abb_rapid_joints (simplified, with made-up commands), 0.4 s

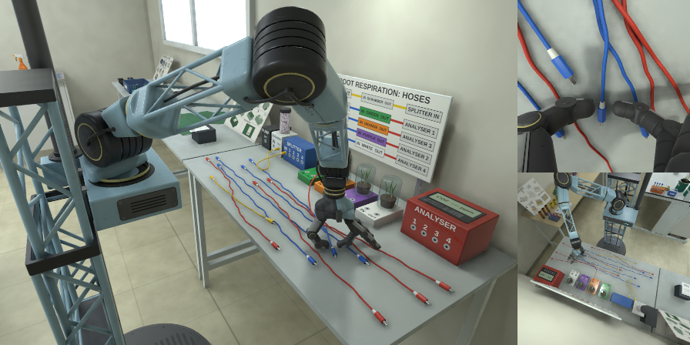R joints 63 63 52 115 97 -50 -110, 593 -251 12, 0 -11 -99, 88 -48 6, 22, tips 0 -24 158, 30 125 157, 0 22 160, -30 125 157. Torso joints 606. Base. Camera -23 -839 659, 46 78 -43, 86 -51 0
MoveAbsJ [63.4,63.2,52.0,115.5,97.1,-50.1,-109.5], v10, fine, tool0;
g_MoveTo 22.3;
Set_thumb [0.0,-24.0,157.7];
Set_index [30.3,124.9,156.7];
Set_middle [0.0,21.6,160.1];
Set_ring [-30.3,124.6,156.9];
Set_torso [606.5];
Set_base [0.0,0.0,0.0];

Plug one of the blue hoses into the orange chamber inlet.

MoveAbsJ [63.4,63.8,51.8,115.3,96.4,-50.0,-109.2], v20, fine, tool0;
g_MoveTo 22.2;
Set_thumb [0.0,-24.6,158.1];
Set_index [30.3,124.8,156.8];
Set_middle [0.0,21.7,160.0];
Set_ring [-30.3,124.9,156.6];
Set_base [0.1,0.0,0.0];
